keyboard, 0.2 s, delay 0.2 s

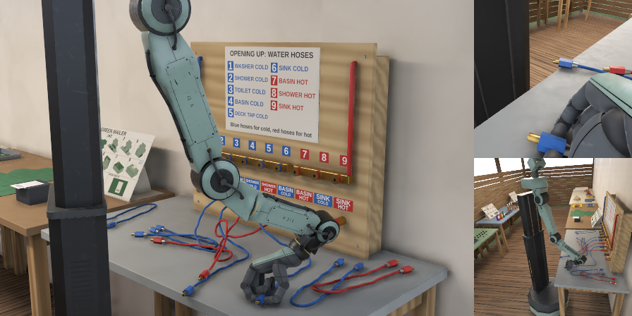R 57 685 1449, -22 87 -45, -90 0 44, 3, tips 22 39 128, 24 69 131, 8 53 78, -14 50 70. Base. Camera 683, 0 20 98, 100 1 0

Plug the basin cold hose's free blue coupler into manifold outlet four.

> a1 r11 w6 e2 l5 x3 thumb 0 -2 1 index 0 2 1 middle 0 0 -1 ring 0 1 -1
